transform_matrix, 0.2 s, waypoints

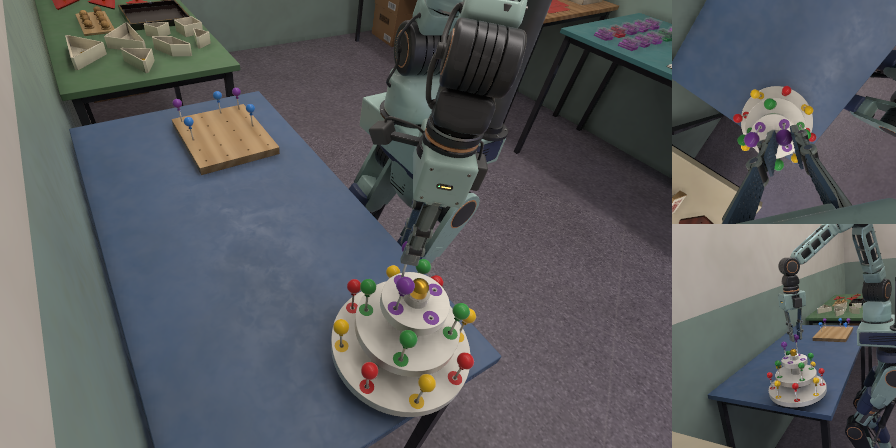R 316 356 262, 3 -4 -100, -61 -79 1, 24. Base. Camera 648 637 701, -40 -59 -70, -86 51 7
matrix: 0.790 -0.612 0.025 0.316 -0.611 -0.791 -0.037 0.356 0.043 0.014 -0.999 0.262; gripper: 0.024
base: 0.000 0.000 0.000

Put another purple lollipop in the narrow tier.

matrix: 0.790 -0.612 0.026 0.316 -0.612 -0.790 -0.036 0.356 0.042 0.012 -0.999 0.252; gripper: 0.020
